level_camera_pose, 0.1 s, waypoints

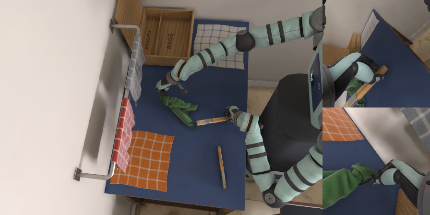R -105 1294 615, 0 100 0, -100 0 -5, 0, tips 9 41 104, 17 33 101, 1 48 108. L 196 1328 487, -27 96 -4, 17 0 -98, 10, tips 13 -28 105, 16 -50 105, 3 -50 106. Base. Camera 1364, -8 92 38, 100 9 0
R474824404500600500400500495000t500500500i500500500m500500500 L549832372473596496517500402010t500500500i500500500m500500500 B500500500

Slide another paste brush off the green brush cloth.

R474824404501600500400501495000t508529484i498489493m503483490 L548832369474596493528500404000t503469485i501520491m501511495
